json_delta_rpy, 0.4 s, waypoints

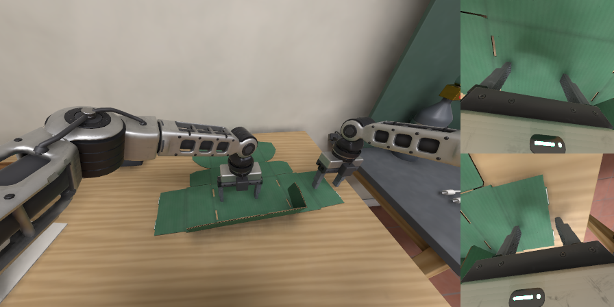R 509 -342 23, -1 7 -100, 13 -99 -7, 70. L 477 -46 15, 1 0 -100, 6 -100 0, 100. Base. Camera 125 -4 468, 78 -3 -62, -4 -100 0

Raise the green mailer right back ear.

{"right": {"position": {"x": 3.3, "y": 11.4, "z": -11.0}, "rotation": {"roll": 0.0, "pitch": -0.1, "yaw": 0.5}}, "left": {"position": {"x": 0.1, "y": 2.0, "z": -1.9}, "rotation": {"roll": 0.1, "pitch": 0.0, "yaw": 0.0}}, "base": {"forward": -0.1, "left": 0.3, "turn_left": 0.0}}
